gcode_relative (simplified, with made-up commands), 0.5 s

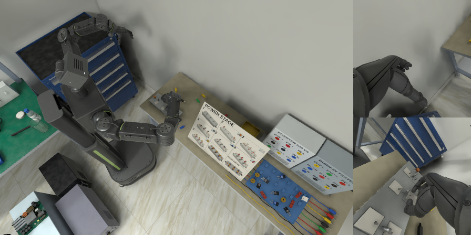R 469 -111 51, 12 2 -99, -23 97 0, 11, tips 14 22 91, 15 55 92, 6 37 54, -9 36 48, -18 35 44. L 448 331 312, 0 0 -100, -100 0 0, 81, tips 13 10 103, 18 -89 104, 3 -90 105, -11 -90 102, -24 -88 86. Base. Camera 182 -801 1211, 21 42 -88, 83 -55 -7

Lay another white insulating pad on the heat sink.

T1 G91 G1 X-0.3 Y-0.1 Z-3.9 A0.0 B0.0 C0.0 S0.0
